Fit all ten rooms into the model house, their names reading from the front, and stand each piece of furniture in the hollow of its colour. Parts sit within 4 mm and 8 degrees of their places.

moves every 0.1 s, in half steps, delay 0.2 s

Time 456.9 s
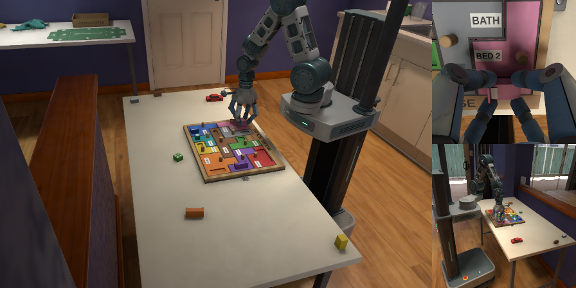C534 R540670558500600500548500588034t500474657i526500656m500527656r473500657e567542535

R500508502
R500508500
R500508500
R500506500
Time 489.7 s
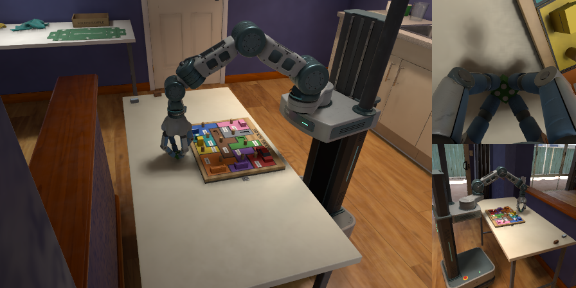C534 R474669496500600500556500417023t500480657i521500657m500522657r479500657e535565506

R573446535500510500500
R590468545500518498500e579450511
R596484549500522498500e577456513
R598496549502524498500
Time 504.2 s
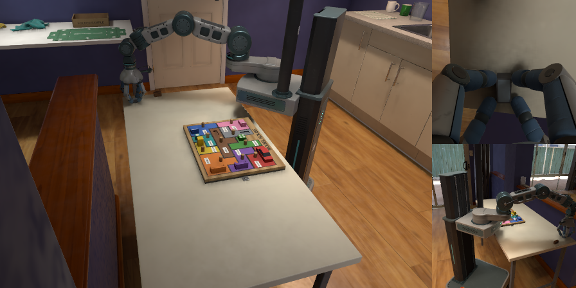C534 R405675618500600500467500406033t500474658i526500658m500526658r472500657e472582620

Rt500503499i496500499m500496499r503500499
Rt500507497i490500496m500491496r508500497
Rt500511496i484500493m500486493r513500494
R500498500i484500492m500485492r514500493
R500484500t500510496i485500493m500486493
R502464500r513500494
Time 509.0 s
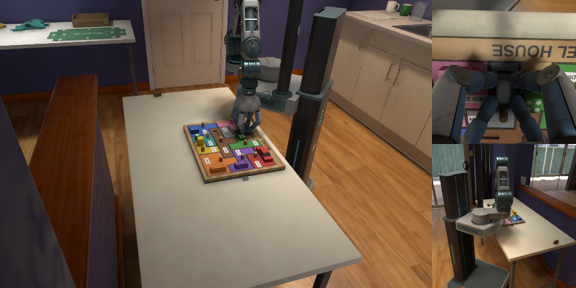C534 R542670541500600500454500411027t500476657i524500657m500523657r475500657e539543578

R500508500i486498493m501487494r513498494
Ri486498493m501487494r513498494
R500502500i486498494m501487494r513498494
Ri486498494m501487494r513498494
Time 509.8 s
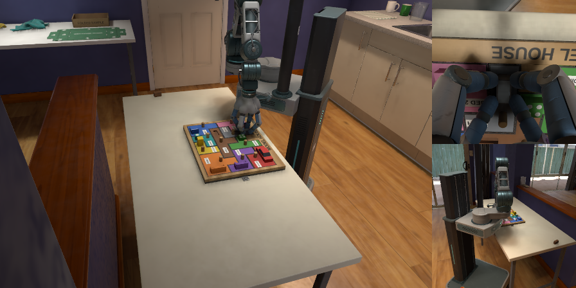C534 R542672541500600500455500411028t500476657i524500657m500523657r475500657e539544576

Rt500497500i503500500m500503500r497500500
R500496500t500495500i505500500m500505500r495500500
R500494500t500492500i508500500m500509500r492500500
R500492502t500493500r493500500
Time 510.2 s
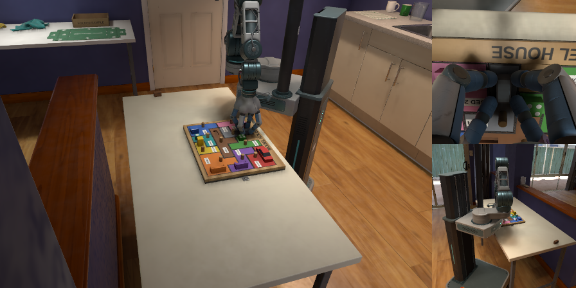C534 R542672541500600500455500411033t500474657i527500657m500526657r472500657e539544576

R500484502t500496500i504500500m500504500r497500500
R500468500t500495500i506500500m500506500r495500500
R498444498t500484500i516500500m500517500r484500500
R494426495t500480500i520500500m500521500r480500500
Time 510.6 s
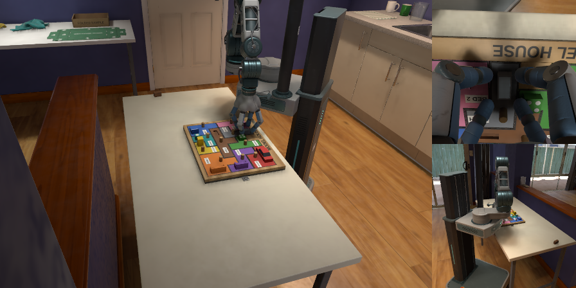C534 R542668541500600500455500411049t500465657i534500657m500534657r465500657e538542580

R483414484
R468414473r492500500
R452426459
R438444450
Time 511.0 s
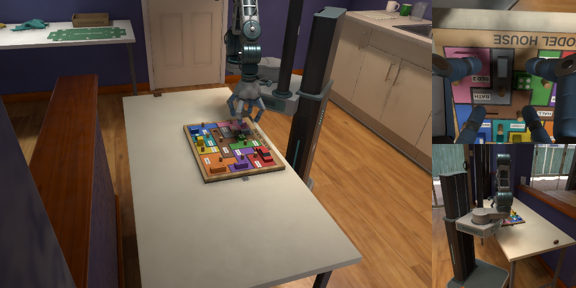C534 R539651538500600500455500411088t500446657i553500658m500553658r447500657e536537591

R433468444
R435486446
R450496457
R466498473
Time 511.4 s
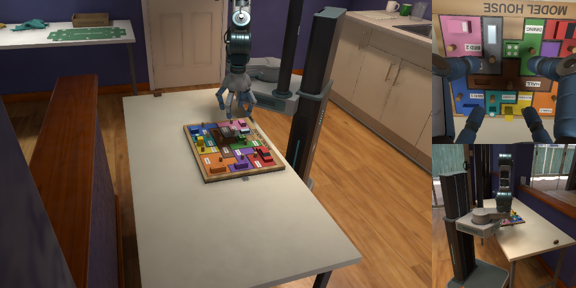C534 R526643527500600500455501411090t500446657i554500657m500554657r446500657e532538587

R483498486
hold
R500500500
hold
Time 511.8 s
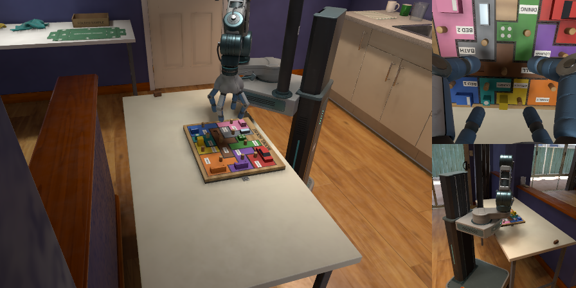C534 R521642523500600501455500411090t500446657i554500657m500554657r446500657e531539584

R500500502t500506500i494500500m500494500r506500500
R491500511t500512500i488500500m500488500r512500500
R479502526t500512500i488500500m500488500r512500500
R463504549t500512500i488500500m500488500r512500500
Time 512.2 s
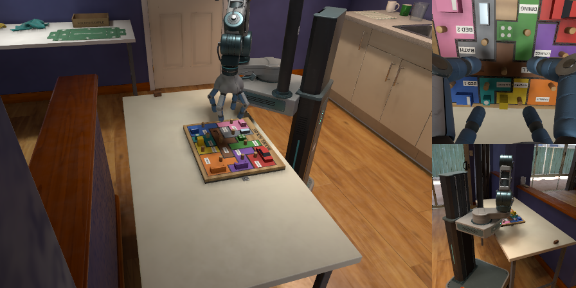C534 R520642524500600500455500411079t500451657i549500658m500550658r451500657e531539585

R450506568t500511500i488500500m500488500r512500500
R440506579500498500500t500502499i496500499m500496499r504500499
R436506584t500506498i490500497m500490497r509500497
R436506586500498500500t500502500i498500500m500498500r502500500
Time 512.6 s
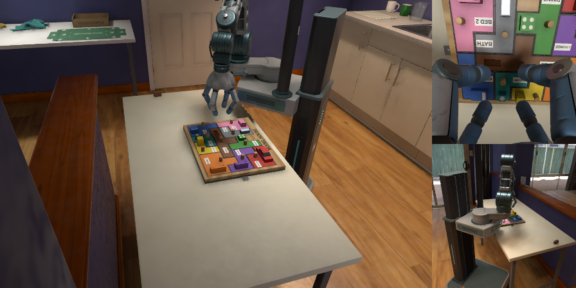C534 R511644537500600500456500410053t500464657i536500657m500536657r464500657e528538594

R436506586t500506499i493500498m500493498r507500498
R434506584500498500500t500507498i490500497m500490497r510500497
R434506584502498500500t500499500i499500500m500499500r500500501
R436506584502498500500t500502500i496500500m500496500r503500500
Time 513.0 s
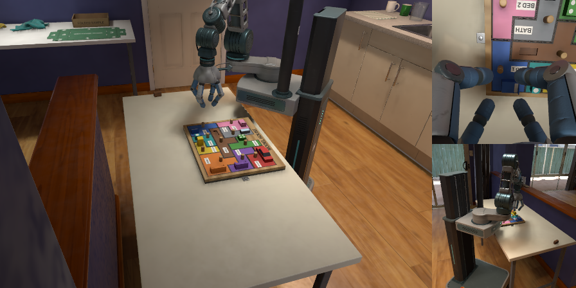C534 R497645555500600499457500410040t500470656i529500655m500529655r471500655e526537605

R436508586t500497502i503500502m500503502r497500502
R434508586500498500500t500502500i497500500m500497500r503500499
R434506584t500497501i506500502m500505502r495500502
R436506584500498502500t500498501
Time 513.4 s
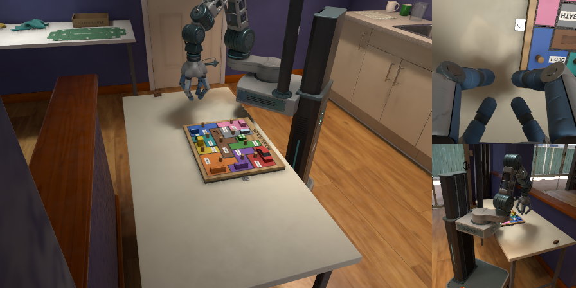C534 R483647573501600500458500409040t500469657i528500656m500528656r472500656e522537614

R436506584502498502500
R434506586502498500500
R434508584500498500500
R434508584500498502500
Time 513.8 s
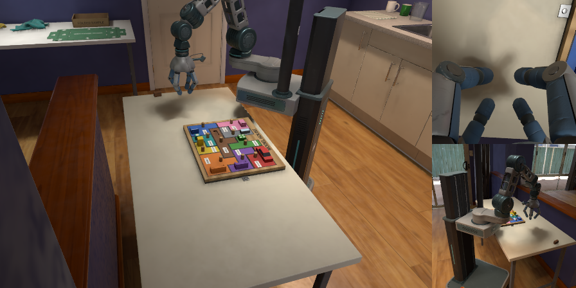C534 R469648591501600500460500408046t500467658i533500657m500532657r467500658e517539620

R436506584500498502500
R436506584
R434506586502498500500
R434506584
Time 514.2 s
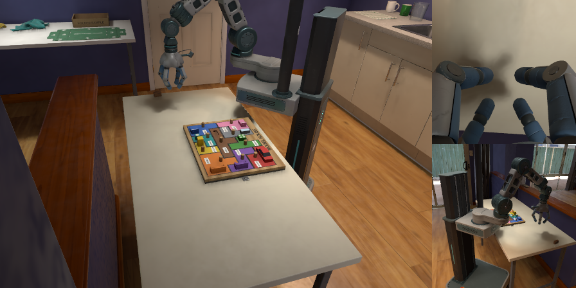C534 R456649607500600499461500408046t500467658i533500657m500532657r467500658e512541625

R436510584500498502500
R436518582500498502500
R438528581
R448546565502498502500
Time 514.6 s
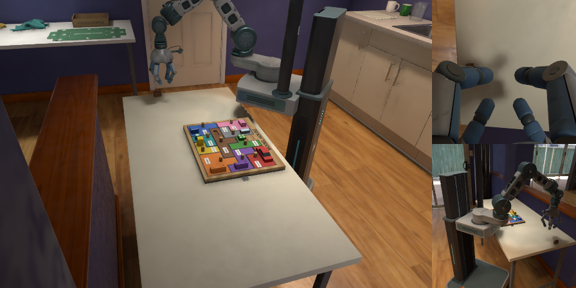C534 R441652627501600500463500407046t500467658i533500657m500532657r467500658e501548634

R461558551
R477554530
R491540511
R498522500
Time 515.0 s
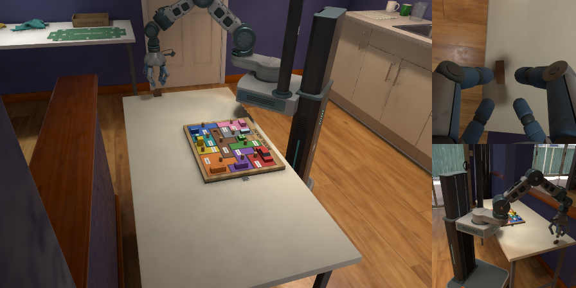C534 R432661638500600500464500407046t500467658i533500657m500532657r467500658e493555638

hold
hold
hold
R502510500500498500500
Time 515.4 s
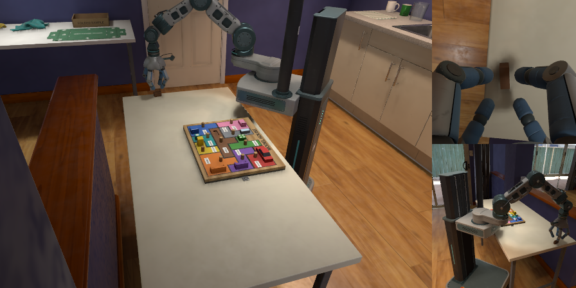C534 R431665638500600500464500407046t500467658i533500657m500532657r467500658e491559638

R502522500500496500500
R502534500500494500500
R502538500500494500500t500505500i495500500m500495500r505500500
R502536500
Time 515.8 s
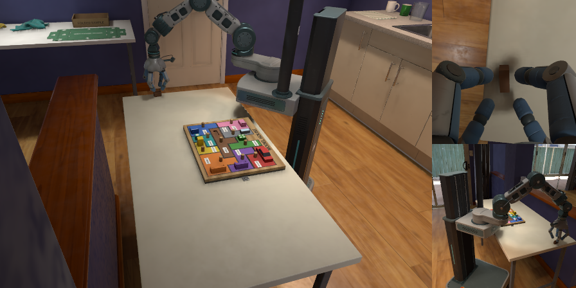C534 R432668638500600500466500406046t500467658i533500657m500532657r467500658e490560638

R500526500t500505500i495500500m500495500r505500500
R500514498t500505500i495500500m500495500r505500500
Rt500505500i495500500m500495500r505500500
R502502500t500505500i495500500m500495500r505500500
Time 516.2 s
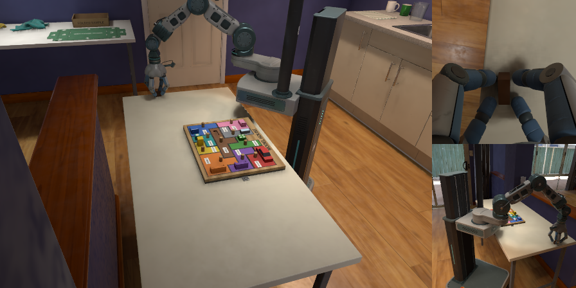C534 R432675638500600500468500405034t500473658i527500658m500527658r473500658e487563638

Rt500505500i495500500m500495500r505500500
Rt500503500i498500500m500495500r506500500
Rt500502499i496500498m500496498r504500498
R500500500t500506497i490500495m500490495r509500495
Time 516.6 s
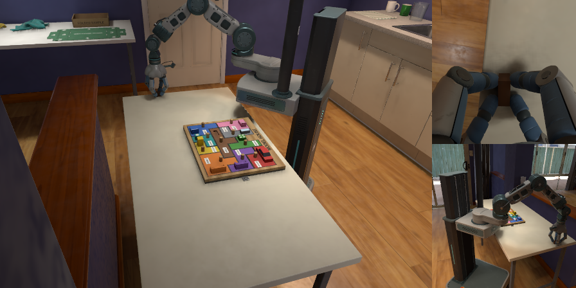C534 R432675638500600500468500405026t500478658i524500658m500523658r477500658e487563638

Rt500510495i484500492m500485492r514500492
R500496500t500510495r515500493
R500482500
R500462498i487500494r513500494
R507436493t500508496
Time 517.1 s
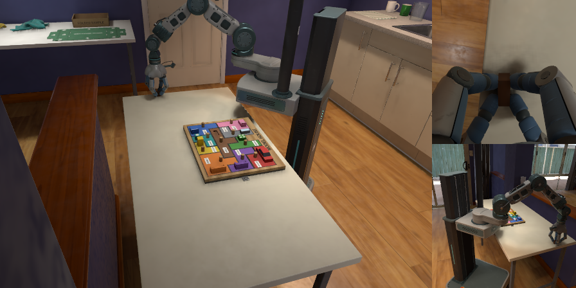C534 R432675638500600500468500405022t500480657i521500657m500521657r479500657e488563638

R516418479e543456496
R536428453500508500500
R557450429498518500500
R568474414498532498500
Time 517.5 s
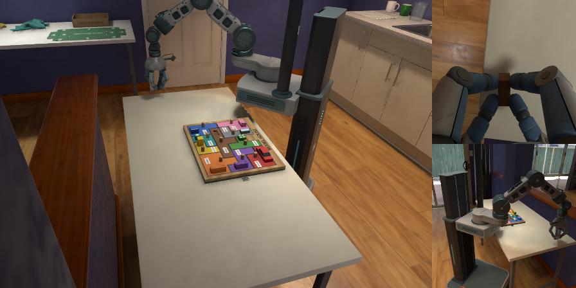C534 R433663636499600500468500405022t500480656i521500657m500521657r479500657e493556638

R571488410500544498500
R571498410500552498500
R571500408500552500500
R571500410498552500500
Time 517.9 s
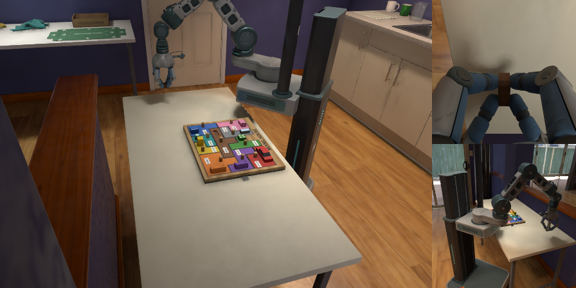C534 R447656620499600500448500415022t500480656i521500657m500521657r479500657e504547631

R571500410498552498500
R571500410498552498500
R571500408500552498500
R571500410500554500500
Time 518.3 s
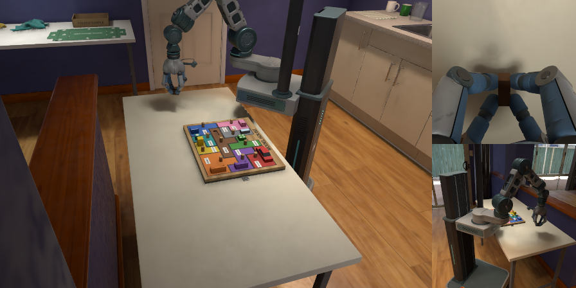C534 R464656598499600500417500444022t500480656i521500657m500521657r479500657e513541619

R571500410498554500500
R573500410498552498500
R573500410500552498500
R571500410500552500500
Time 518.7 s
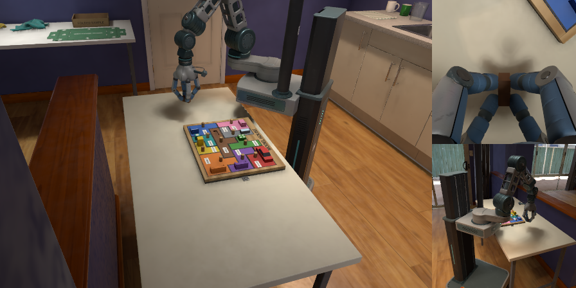C534 R479656579499600500402499480022t500480656i521500657m500521657r479500657e518538610

R571500410498554500500
R571500410498554500500
R571502410500552498500
R568512412500544498500
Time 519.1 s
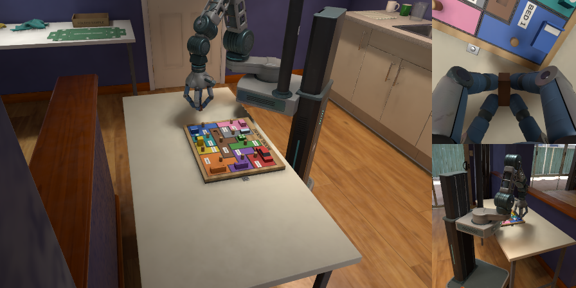C534 R494656560499600500402499518022t500480656i521500657m500521657r479500657e523537598

R564524418498534500500
R548540440498520500500e502522434
R529554465e493528441
R511550487
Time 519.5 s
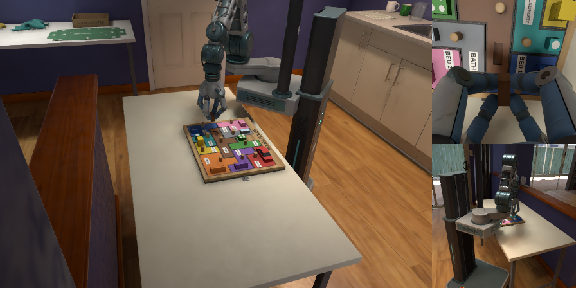C534 R509660542500600500411500546022t500480656i521500657m500521657r479500657e525540583

R502536496
R500518500
R498506502
hold
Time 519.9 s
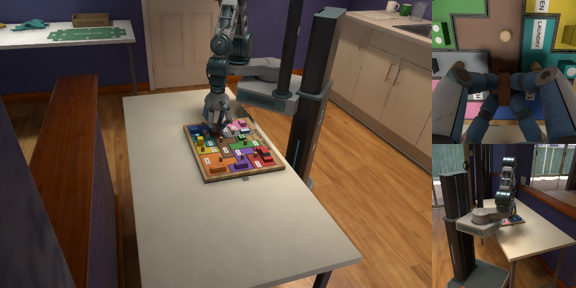C534 R511669539500600500412500547022t500480656i521500657m500521657r479500657e524544576

hold
R500506502
R502512502500498502500
R502514502
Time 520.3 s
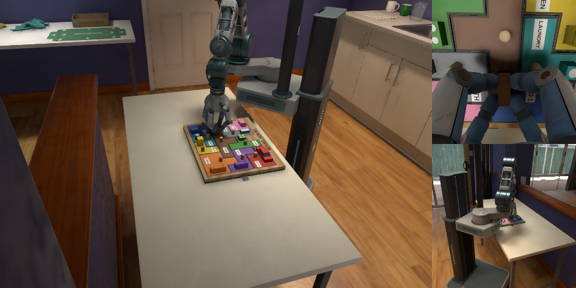C534 R511670539500600500412500547022t500480656i521500657m500521657r479500657e524544576

R500510500
R500506500
R500502500m501486493
hold
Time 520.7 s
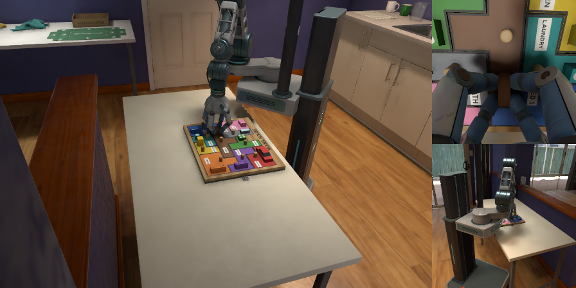C534 R511672539499600500411499546022t500480656i521500657m500521657r479500657e523545574

hold
Rt500504499i493500497m500493497r507500497
R500498500t500500501i501500500m500501500r501500500
Rt500498500i502500500m500502500r498500500
R500496500t500496499i504500500m500504500r496500500
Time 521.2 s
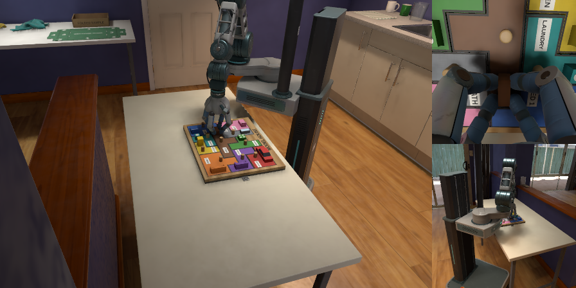C534 R511672539499600500411500546023t500479657i522500657m500521657r479500657e523545574

R500496500t500490499i510500500m500510500r489500500
R500492500t500488500i511500500m500511500r488500500
R500482500t500492501i507500500m500508500r492500500
R500468500t500494501i506500500m500506500r494500500
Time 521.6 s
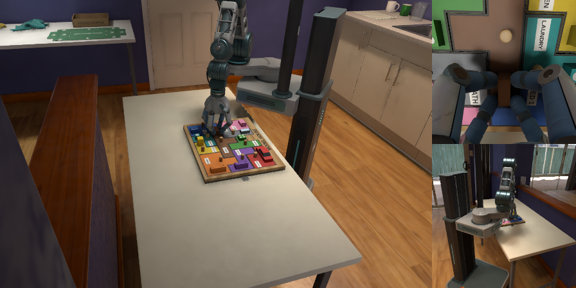C534 R511672539499600500411499546033t500474656i527500657m500526657r474500657e524545575

R500446502t500486500i514500500m500514500r486500500
R500424500t500487500
R500410500
R500404500i504500500
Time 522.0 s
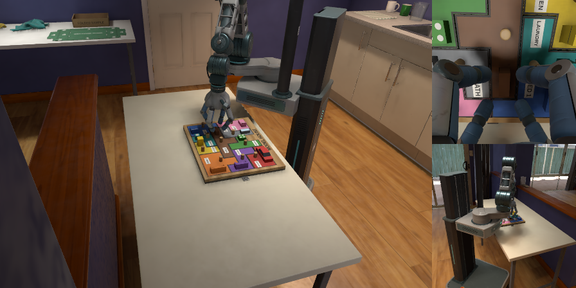C534 R511663539499600500411499546063t500458657i541500657m500541657r459500657e526540584

R500406500
R500414500
R500434500
R500458500502500498500
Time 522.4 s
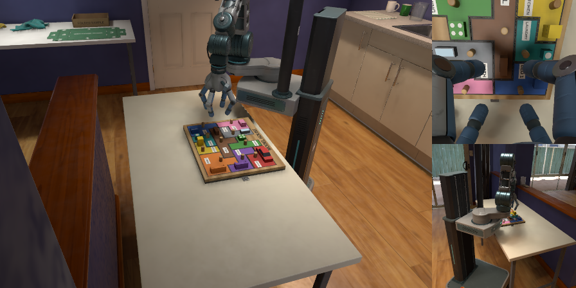C534 R511645539499600499411500546075t500453657i547500657m500547657r453500657e530536594

R500480500
hold
hold
hold
